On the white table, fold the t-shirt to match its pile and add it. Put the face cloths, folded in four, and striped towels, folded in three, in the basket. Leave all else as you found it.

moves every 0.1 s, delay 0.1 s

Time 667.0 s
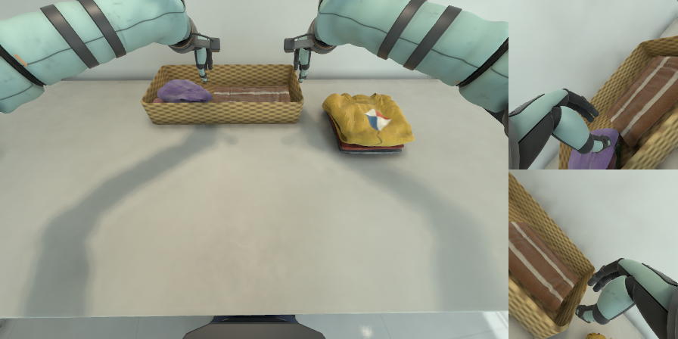C554 R530560371499598517494483598034t513516604i518563605m503563605e586529287 L465560371501599517492517402035t512485605i518437605m504437606e410528287 E500534

R522486470e530492483 L479486470501501500500
R523488469501499500500e530490480 L478488469501502500500
R523491468501498500500e530493478 L478491468501502500500
R523493467501498500500t500501500e528497478 L478493468501501500500
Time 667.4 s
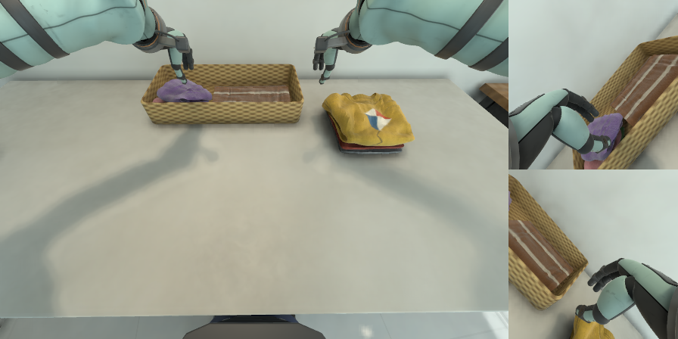C554 R539555359499598520493480598034t513516604i518563605m503563605e597525280 L457556360502598520490520402035t512485605i518437605m504437606e399525281 E500534

R522496468500498500500t500500501 L479496468500502500500
R521499469499498500500 L480498469
R520499469499498500500 L480498470499502500500
R519499469499498500500t500501499 L480499469499503500500t500499500i500501500
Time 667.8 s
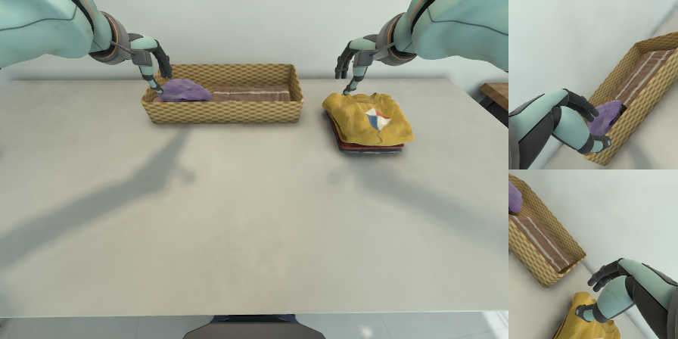C554 R550554344498598521489479597034t512516605i518563605m503563605e612523266 L447554345503598521488521403035t512485605i518437605m504437606e384524266 E500534

R517499471499498500500t500500499i500499500 L483499471
R514498475 L485499476499501500500
R511499482499499500500 L488499482499501500500
R508499488 L492499487
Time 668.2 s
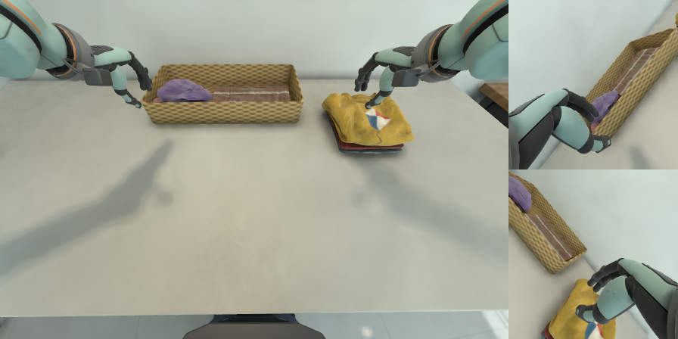C554 R556554333497598520487480597034t513516604i518562605m503563605e619523256 L440554335503598520485521403034t512484605i518438605m504437606e377523256 E500534

R504499493 L496499493500501500500
R501499497500499500500
L500499499
hold
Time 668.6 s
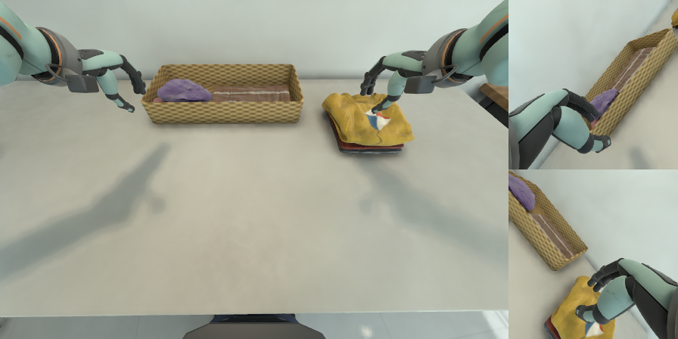C554 R557554332497598520486480597034t513516604i518562605m503563605e620522254 L439554333503598520484521403034t512484605i518438605m504437606e376523254 E500534

hold
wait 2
R499498500 L500498500
hold
hold
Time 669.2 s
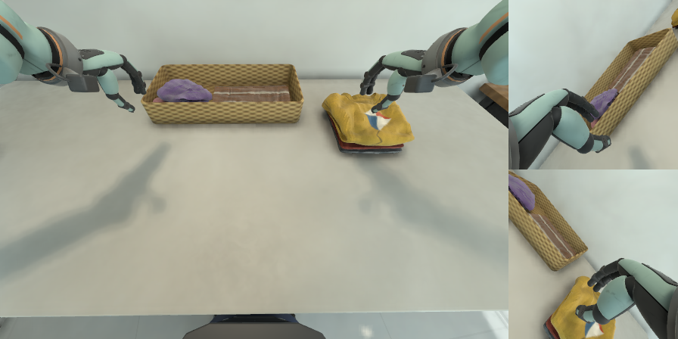C554 R557554332497598520486480597034t513516604i518562605m503563605e620522254 L439554333503598520484520403034t512484605i518438605m504437606e376523254 E500534

hold
hold
B500504500
B499510500
B498518500
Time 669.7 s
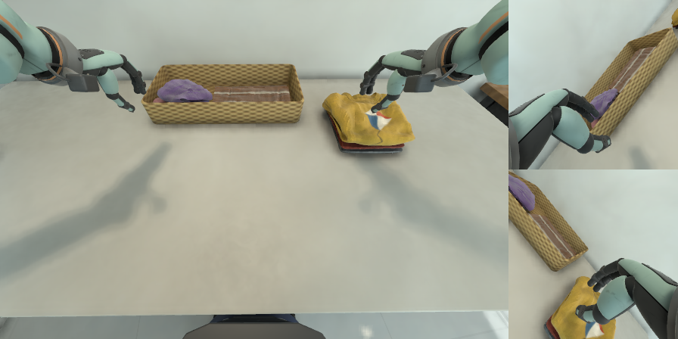C554 R556555332497598520486480597034t513516604i518562605m503563605e619522254 L439554333503598520484520403034t512484605i518438605m504437606e375523254 E500534

B497526501
B496533501
B496539501
B495544501
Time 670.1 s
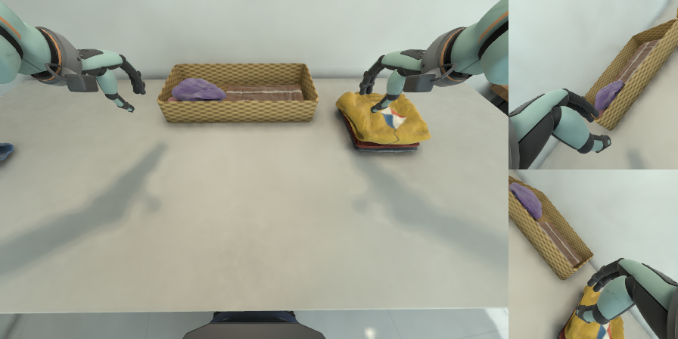C554 R556554332497598520486480597034t513516604i518562605m503563605e622522254 L439554333503598520484520403034t512484605i518438605m504437606e377523254 E500534

B495550501
B494555501
R498498499 L498499499 B494560501
B493563501
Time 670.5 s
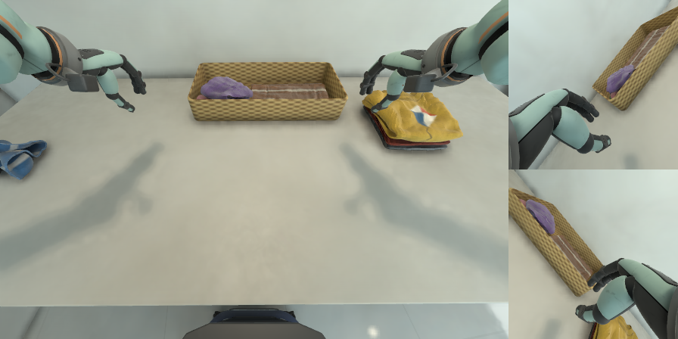C554 R556554332497598520486480597034t513516604i518562605m503563605e620522254 L439554333503598520484520403034t512484605i518438605m504437606e375523254 E500534

B493566501
B493569501
B492570501
B492570502
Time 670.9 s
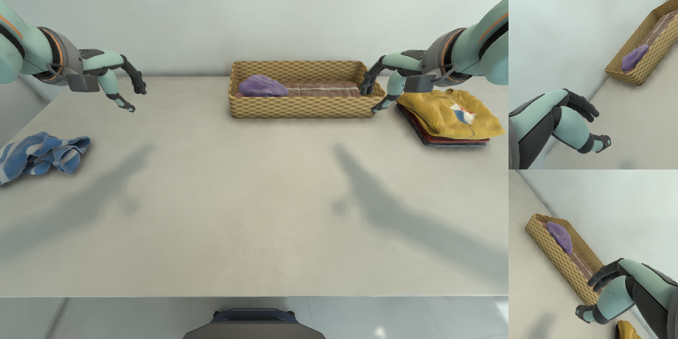C554 R557554332497598520486480597034t513516604i518562605m503563605e620522254 L439554333503598520484520403034t512484605i518438605m504437606e376523254 E500534

B492569502
B493569501
B493567501
B493564501
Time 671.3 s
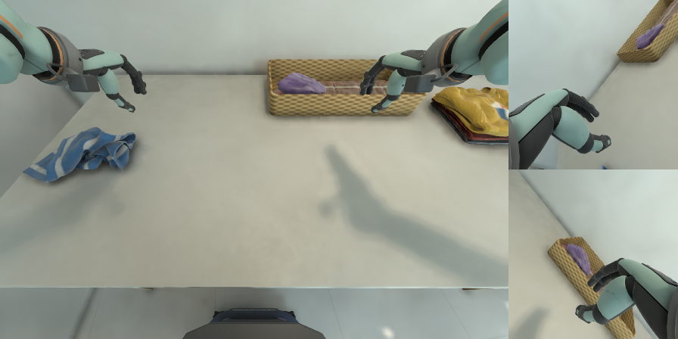C554 R557554332497598520486480597034t513516604i518562605m503563605e624523255 L439554333503598520484521403034t512484605i518438605m504437606e380523255 E500534

B493560501
B494556501
B495551501
B495546501
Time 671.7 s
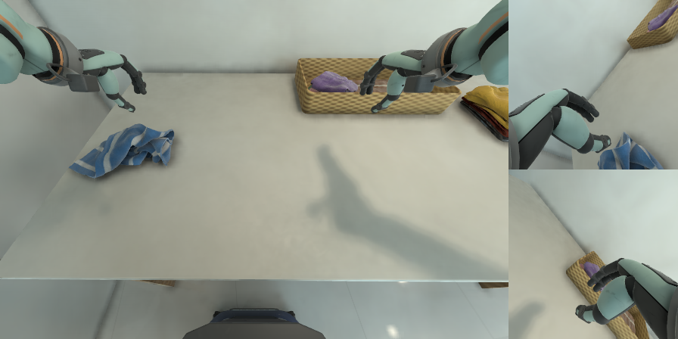C554 R557554332498598520486480597034t513516604i518562605m503563605e621523254 L439554333504598520484521403034t512484605i518438605m504437606e376523255 E500534

B495540501
B496534501
B497527500
B498520500
